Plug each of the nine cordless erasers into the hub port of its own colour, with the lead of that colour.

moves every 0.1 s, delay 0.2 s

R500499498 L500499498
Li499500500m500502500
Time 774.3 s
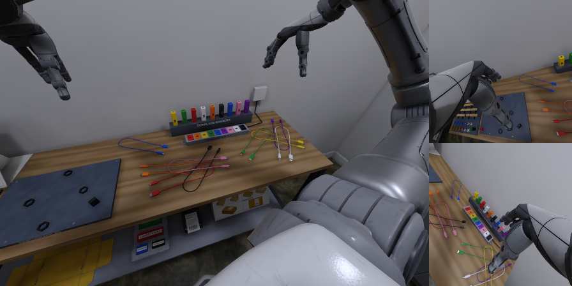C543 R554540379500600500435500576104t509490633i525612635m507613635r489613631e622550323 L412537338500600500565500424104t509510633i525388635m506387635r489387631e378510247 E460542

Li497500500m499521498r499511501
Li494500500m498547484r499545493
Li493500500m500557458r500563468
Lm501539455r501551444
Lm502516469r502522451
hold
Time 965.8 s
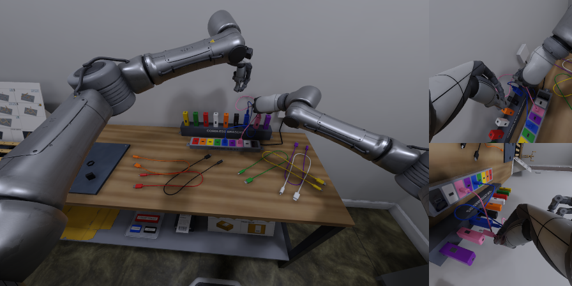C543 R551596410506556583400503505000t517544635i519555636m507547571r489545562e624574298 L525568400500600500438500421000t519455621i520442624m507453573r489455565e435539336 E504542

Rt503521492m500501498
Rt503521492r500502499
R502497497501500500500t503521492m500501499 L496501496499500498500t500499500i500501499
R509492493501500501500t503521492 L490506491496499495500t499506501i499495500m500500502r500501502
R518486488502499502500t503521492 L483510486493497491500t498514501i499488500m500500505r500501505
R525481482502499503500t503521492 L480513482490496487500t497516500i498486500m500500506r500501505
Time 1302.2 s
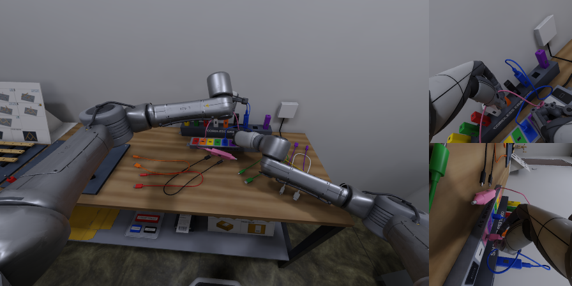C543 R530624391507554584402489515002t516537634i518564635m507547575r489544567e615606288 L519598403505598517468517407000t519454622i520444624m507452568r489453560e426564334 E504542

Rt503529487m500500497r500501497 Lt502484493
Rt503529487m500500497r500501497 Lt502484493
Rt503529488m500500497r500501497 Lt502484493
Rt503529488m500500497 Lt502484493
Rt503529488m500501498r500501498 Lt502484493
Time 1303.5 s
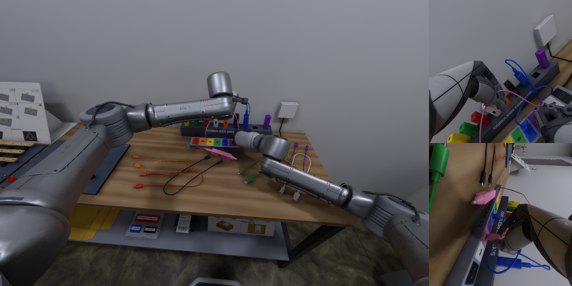C543 R530624391507554584402490515002t516538634i518564635m507549567r489546560e615606288 L519598403505598517468517407000t519454622i520444624m507452568r489453560e426564334 E504542

R501496500493496499500t504529487 Lt502484493
R501498499492496500500t504529487 Lt502484493
R501497500492496500500t504529487 Lt502484493
R501497500494497499500t504529487 Lt502484493
R500498499t504529487 Lt502484493
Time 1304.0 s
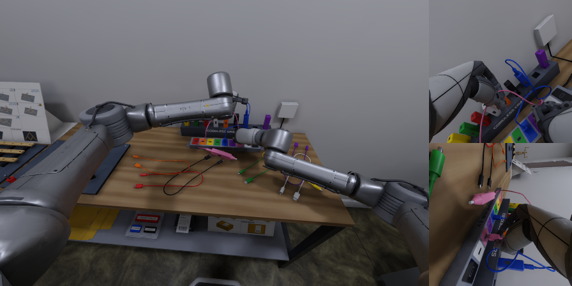C543 R530623391503563577401492510002t516538634i518564635m507549567r489546560e620593294 L519598403505598517468517407000t519454622i520444624m507452568r489453560e426564334 E504542

Rt504529487 Lt502484493
R499499498499500500500t504529487 Lt502484493
R499499499t504529487 Lt502484493
Rt504529487 Lt502484493
Rt504529487 Lt502484493
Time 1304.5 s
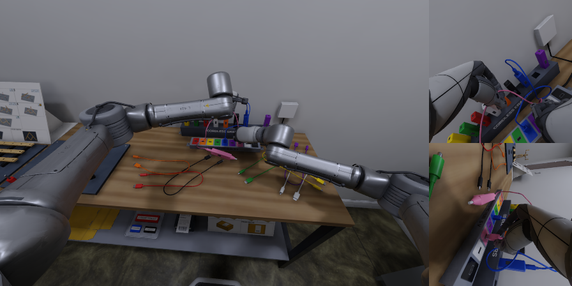C543 R531623391502566575401493509002t516538634i518564635m507549567r489546560e620590295 L519598403505598517468517407000t519454622i520444624m507452568r489453560e426564334 E504542

Rt504529487 Lt502484493
Rt505529487 Lt502484493
Rt505529487 Lt502484493
R500499499500499501500 Lt502484493
R500500499 Lt502484493
R500501499 Lt502484493
R499502499 Lt502484493
R499502499 Lt502484493
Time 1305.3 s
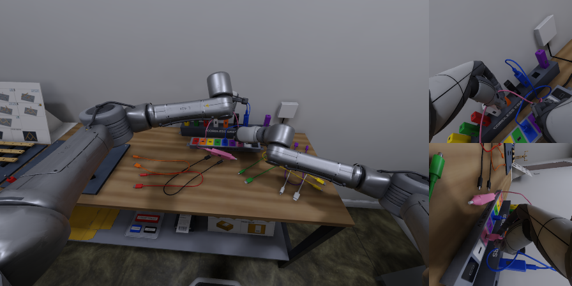C543 R531624391501566575401492508002t516538634i518564635m507549567r489546560e621590295 L519598403505598517468517407000t519454622i520444624m507452568r489453560e426564334 E504542

R500503499 Lt502484492
R500505499 Lt502484492
Lt502484493
R499504499 Lt502484493
Lt502484493
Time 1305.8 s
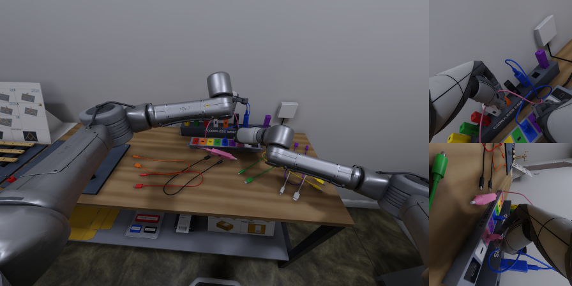C543 R531625391501566576401492508002t517538634i518564635m507549567r489546560e620591295 L519598404505598517468517407000t519454622i520444624m507452568r489453560e426564335 E504542

Lt502484493
R500503499 Lt502484493
Lt502484493
Lt502484493
Lt502484493
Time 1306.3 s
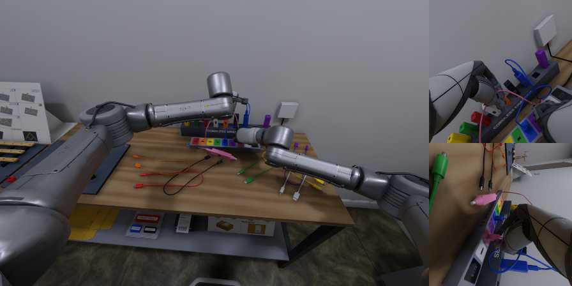C543 R531625391501566576401492508002t517538634i518564635m507549567r489546560e620591295 L519598404505598517468517407000t519454622i520444624m507452568r489453560e426564335 E504542

Lt502484493
Lt502484493
Lt502484493
Lt502484492
Lt502484492
Lt502484493
Lt502484493
Lt502484493
Lt502484493
Lt502484493
Lt502484493
Lt502484493
Lt502484493
Lt502484493
Lt502484493
Lt502484493
Lt502484492
Lt502484492
Lt502484493
Lt502484493
Lt502484493
Rt504518494i502483494 Lt502484493
R500501499t500503499i500497499 L499501499t502484493
R500500499t500499500i500501500 L499502499t502484493
Lt502484493
Rt500499500 Lt502484493
Ri500500499 Lt502484493
R499497499t500498500i500502500 Lt502484493
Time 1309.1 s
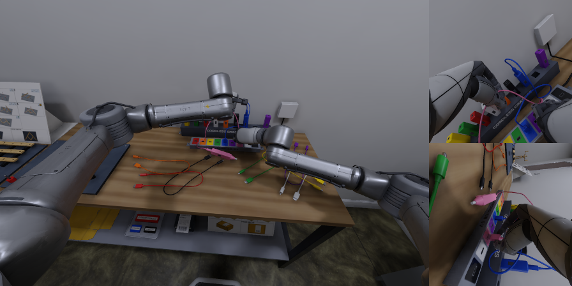C543 R531625391501566575401492508006t516536634i518567635m507549567r489546560e620590295 L519599403505598517468517407000t519454622i520444624m507452568r489453560e426565334 E504542

R499494500 Lt502484493
R499491500 Lt502484493
R498491499t500498500m500499505r500498505 Lt502484493
R498492499i499500500m500498507r500499506 Lt502484493
R499494499m500498508r500499506 Lt502484493
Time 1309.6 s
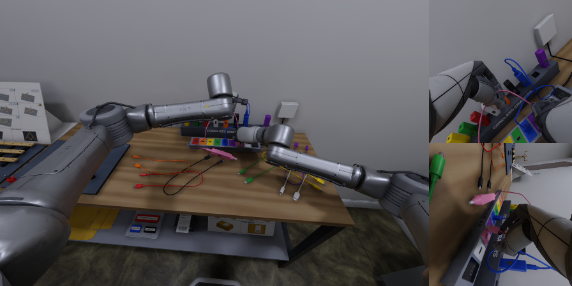C543 R531623391501566575401492508009t516533634i518568635m507548568r489546560e621589295 L519599403505598517468517407000t519454622i520444624m507452568r489453560e426565334 E504542

Ri499500500m500500504r500499506 Lt502484493
Rm500500502 Lt502484493
Rm500500502r500499503 Lt502484493
Rm500500502 Lt502484493
Rm500500502r500500501 Lt502484493
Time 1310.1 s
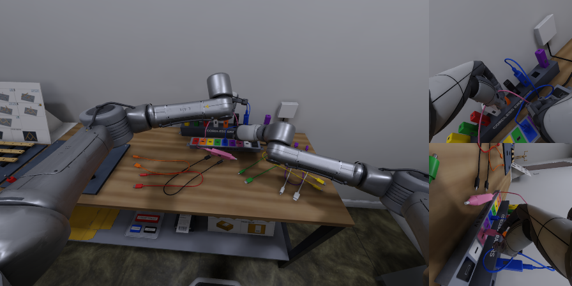C543 R530621391501566575401492508009t516532634i517569635m507546576r489544570e621588296 L519599403505598517468517407000t519454622i520444624m507452568r489453560e426565334 E504542

Rm500500502 Lt502484493
Rm499500502 Lt502484493
Rm499501502 Lt502484493
Lt502484493
Rm500501501 Lt502484493
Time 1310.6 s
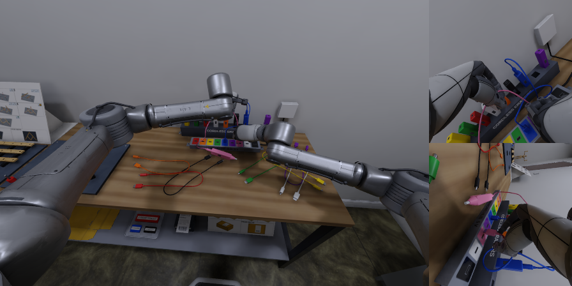C543 R530621391501566575401492508009t516532634i517569635m507546579r489543571e621588296 L519599403505598517468517407000t519454622i520444624m507452568r489453560e426565334 E504542

Lt502484493
Lt502484493
Lt502484493
Rm500500501 Lt502484493
Lt502484493
Lt502484493
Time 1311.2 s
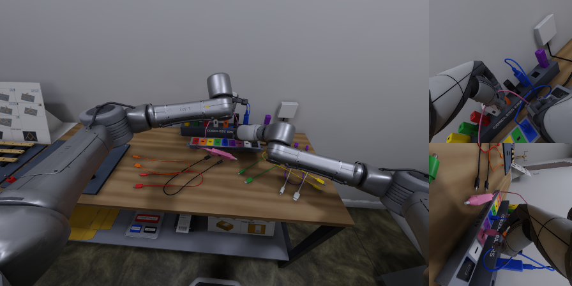C543 R530621391501566575401492508010t516532634i517569635m507547580r489543571e621588296 L519599403505598517468517407000t519454622i520444624m507452568r489453560e426565334 E504542

Lt502484493
Lt502484493
Lt502484493
Lt502484493
Lt502484493
Lt502484493
Lt502484493
Rm500501500 Lt502484493
Lt502484493
Lt502484493
Lt502484493
Lt502484493
Lt502484493
Rm500499500 Lt502484493
Lt502484493
Lt502484493
Ri500501500 Lt502484493
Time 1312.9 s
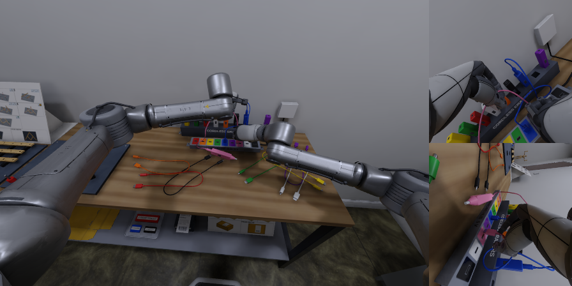C543 R530621391501566575401492508010t516532634i517569635m507547580r489543571e621588296 L519599403505598517468517407000t519454622i520444624m507452568r489453560e426565334 E504542

Lt502484493
Lt502484493
Lt502484493
Lt502484493
Lt502484493
Lt502484493
Lt502484493
Rt500498500i500501500m499500500 Lt502484493
R496500498500503500500t499497500i499503500 L500499499t502484493
R493500496500507500500 L502499499t502484493
R491501495500510500500 L502499499t502484493
R492501495500511500500i500501500 L502499498t502484493
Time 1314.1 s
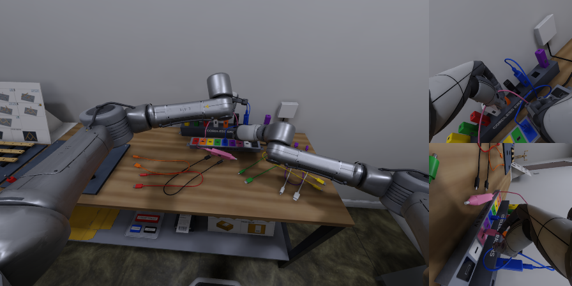C543 R530621391503566575401492511013t515530634i517571635m506547580r489543571e619591296 L519599403505598517468517407000t519454622i520444624m507452568r489453560e427565334 E504542

R493501496500509500500 Lt502484493
R496502498m501500500 L501499499t502484493
R499502499 L500499499t502484493
Lt502484493
Lt502484493
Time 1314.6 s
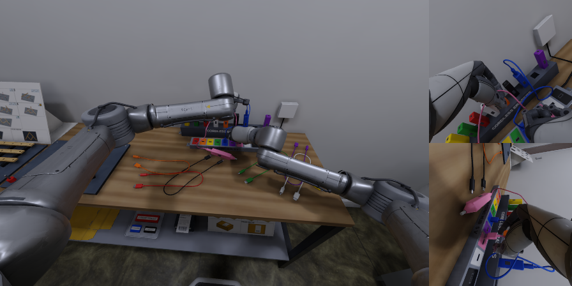C543 R528622390513566574403492524014t515529634i517572635m507547580r489543571e614599295 L520599403505598517468517407000t519454622i520444624m507452568r489453560e428565334 E504542

Lt502484493
Lt502484492
Lt502484492
Lt502484493
Rm499501500 Lt502484493
Lt502484493
Lt502484493
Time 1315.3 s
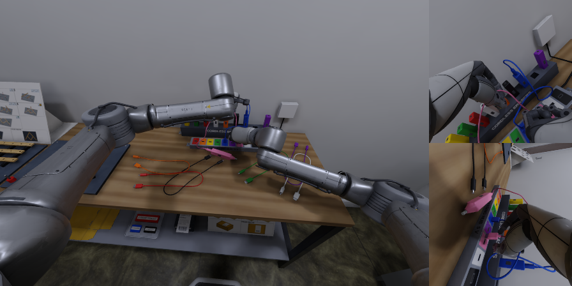C543 R528623390513566574403492524014t515529634i517572635m507547580r489543571e614599295 L520599403505598517468517407000t519454622i520444624m507452568r489453560e427565334 E504542

Lt502484493
Rm500499501 Lt502484493
Lt502484493
Lt502484493
Lt502484493
Lt502484493
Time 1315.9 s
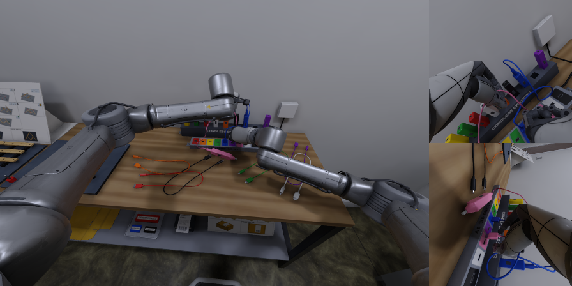C543 R528623390513566574403492524014t515529634i517572635m506547581r489543571e614599295 L520599403505598517468517407000t519454622i520444624m507452568r489453560e427565334 E504542

Lt502484493
Lt502484493
Lt502484493
Lt502484493
Lt502484493
Rm501500499 Lt502484493
Lt502484493
Lt502484493
Lt502484493
Lt502484493
Rm499500501 Lt502484492
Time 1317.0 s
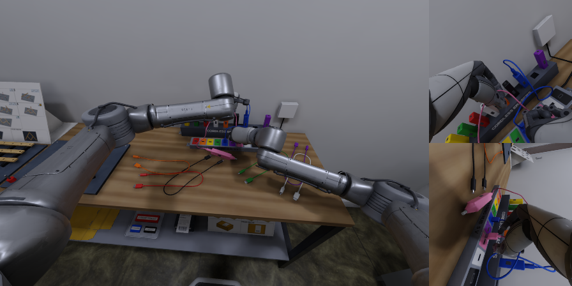C543 R528623390513566574403492524014t515529634i517572635m507547579r489543571e614599295 L520599403505598517468517407000t519454622i520444624m507452568r489453560e427565334 E504542

Lt502484492
Lt502484493
Lt502484493
Lt502484493
Rm500501501 Lt502484493
Lt502484493
Lt502484493
Lt502484493
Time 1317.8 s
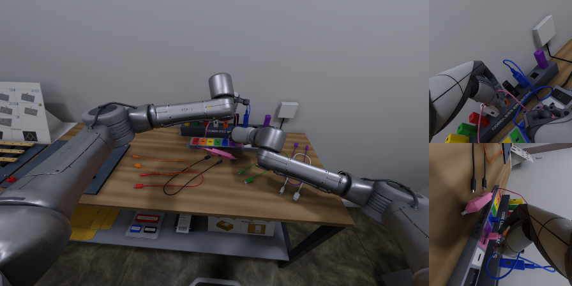C543 R528623390513566574403492524014t515529634i517572635m507547580r489543571e614599295 L520599403505598517468517407000t519454622i520444624m507452568r489453560e427565334 E504542

R499500499t500502500i500497500 Lt502484493
R497500498t501504500i500495500m500499500 Lt502484493
Ri500495500 Lt502484493
R498499498t500503501i500494500 Lt502484493
Rt501503501i500499500 Lt502484493
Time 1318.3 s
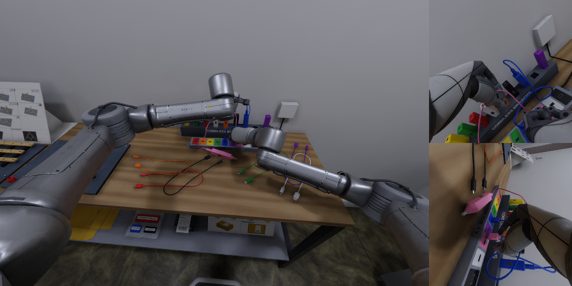C543 R527623389513566574403492524009t516532634i517569636m507547580r489543571e614599295 L520599403505598517468517407000t519454622i520444624m507452568r489453560e427565334 E504542

Rt501504500 Lt502484493
Rt501506500 Lt502484493
Rt501505500 Lt502484493
Rt501502500 Lt502484492
Rt500507498i501490498m500500499r500500499 Lt502484492
